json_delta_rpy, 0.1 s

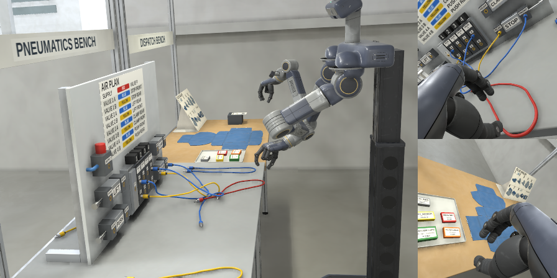R 413 -459 1151, 16 -13 -98, 77 -60 21, 27, tips 15 26 124, 24 68 126, 6 68 125, -10 40 66, -21 39 59. L 412 12 932, 40 9 -91, -87 -29 -41, 40, tips 15 -19 125, 24 -74 125, 6 -74 126, -10 -40 66, -22 -39 60. Base. Camera 324 2021 1557, 16 -96 -24, -99 -15 -5

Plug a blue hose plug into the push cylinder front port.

{"left": {"position": {"x": -4.3, "y": 3.4, "z": -1.8}, "rotation": {"roll": 0.8, "pitch": -1.1, "yaw": -3.6}}}
